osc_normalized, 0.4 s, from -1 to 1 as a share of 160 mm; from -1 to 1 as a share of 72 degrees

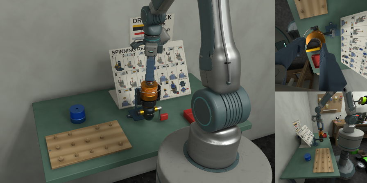R 441 165 272, 0 0 -100, 99 -12 0, 46. Base. Camera -631 266 836, 85 -4 -52, -3 -100 2

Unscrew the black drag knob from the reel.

[-0.062, -0.072, -0.003, 0.002, -0.005, -0.573, -0.03, 0.000, 0.000, 0.000]
